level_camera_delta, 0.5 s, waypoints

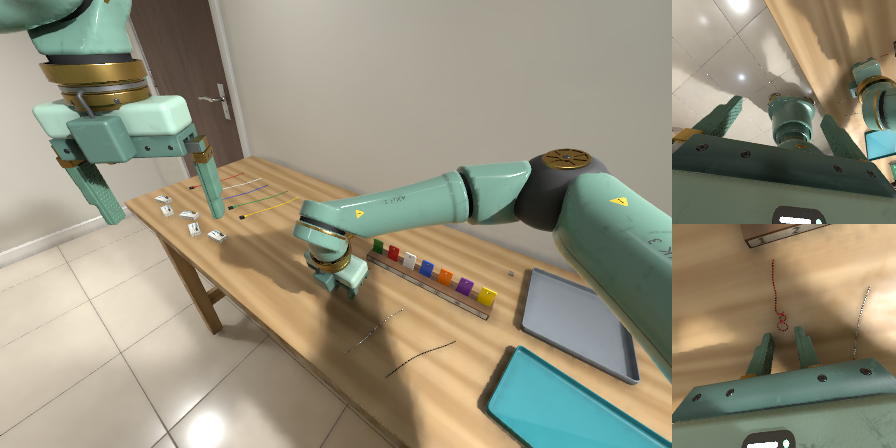R 17 424 344, 18 96 22, 79 -1 -61, 30. L -206 167 255, 0 100 0, 99 0 10, 110. Base. Camera 443, 0 60 80, 100 0 0

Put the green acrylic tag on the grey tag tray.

R522472529500500500500 L500500500 B500500500
